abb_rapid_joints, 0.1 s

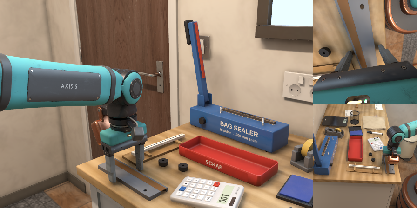R joints -36 -11 115 0 76 -73, 449 280 18, 0 0 -100, -95 -32 0, 76. Base. Camera 246 -423 417, 37 88 -29, 92 -39 -4
MoveAbsJ [-35.6,-10.7,114.8,0.2,75.8,-73.0], vmax, fine, tool0;
g_MoveTo 76.4;
Set_base [0.0,0.0,0.0];

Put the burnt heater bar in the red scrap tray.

MoveAbsJ [-35.6,-11.2,110.8,0.2,80.3,-73.0], vmax, fine, tool0;
Set_base [-0.1,0.0,0.0];
